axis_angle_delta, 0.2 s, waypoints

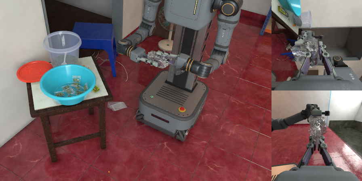R 390 -18 726, 15 99 1, 99 -15 0, 2. L 389 0 781, 3 -100 0, 0 0 100, 11. Camera 1461 429 1538, -67 -34 -66, -50 86 6

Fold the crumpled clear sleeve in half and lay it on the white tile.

right position: 0.0 0.0 0.0; rotation: -0.79 -0.61 0.02 0.1; gripper: 0.4
left gripper: 1.8
